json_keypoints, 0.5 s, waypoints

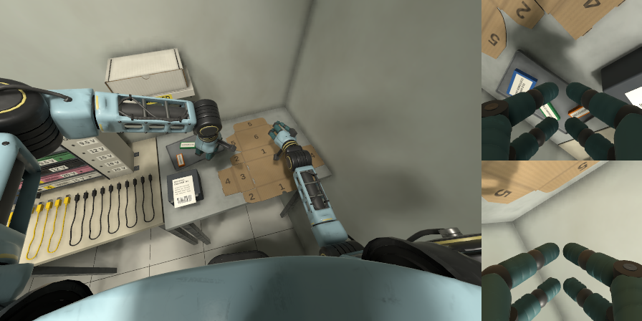R 620 -229 930, 96 4 -27, 9 89 44, 2, tips 19 -10 131, 19 9 130, -19 9 130, -19 -9 130. L 503 61 975, 29 11 -95, -83 53 -19, 6, tips 19 11 131, 19 -11 130, -19 -11 130, -19 11 130. Base. Head -7 57. Camera 122 -8 1480, 53 -6 -84, -12 -99 0
{"right": {"points": [504.2, -234.0, 963.1, 618.6, -239.1, 925.4, 620.5, -219.1, 935.3], "thumb": [18.6, -9.6, 130.7], "index": [18.6, 9.0, 130.0], "middle": [-18.6, 9.0, 130.1], "ring": [-18.6, -9.0, 130.1]}, "left": {"points": [468.2, 48.5, 1089.1, 492.0, 68.2, 972.5, 513.4, 54.6, 977.4], "thumb": [18.6, 11.4, 130.5], "index": [18.6, -10.7, 130.3], "middle": [-18.6, -10.7, 130.3], "ring": [-18.6, 10.9, 130.3]}, "base": [0.0, 0.0, 0.000], "head": [-0.117, 1.001]}

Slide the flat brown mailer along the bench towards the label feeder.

{"right": {"points": [555.2, -315.2, 991.7, 613.9, -343.3, 890.0, 622.8, -317.6, 891.6], "thumb": [18.6, -11.6, 131.5], "index": [18.6, 12.5, 131.3], "middle": [-18.6, 12.1, 131.3], "ring": [-18.6, -12.1, 131.4]}, "left": {"points": [488.0, 6.8, 1027.5, 525.3, 20.0, 913.4, 535.3, -5.4, 917.0], "thumb": [18.6, 12.0, 130.8], "index": [18.6, -11.7, 130.8], "middle": [-18.6, -12.6, 130.9], "ring": [-18.6, 12.6, 130.9]}, "base": [-0.1, -0.1, 0.000]}
